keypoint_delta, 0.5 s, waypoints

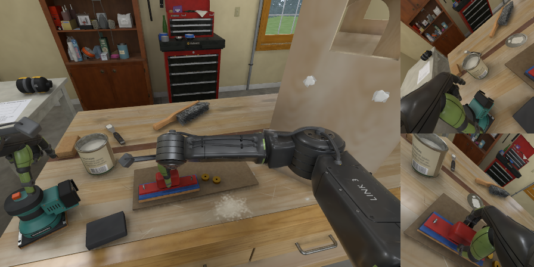R -104 473 413, -1 100 -1, -25 1 97, 41, tips 15 18 124, 24 75 125, 6 75 125, -10 42 57, -22 41 52. L -380 346 321, 0 100 -1, 22 -1 -98, 71, tips 15 12 123, 15 -105 124, 6 -43 74, -10 -40 66, -21 -39 60. Base. Head -12 36. Camera 552, 0 59 81, 100 0 0

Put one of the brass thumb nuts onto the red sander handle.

R499484498503501500501499508t500497500i500502500m500503500r500498507l500499506 L499500498502501502502500502t500500500i500499499m500501501r500500498l500500500 B500500500
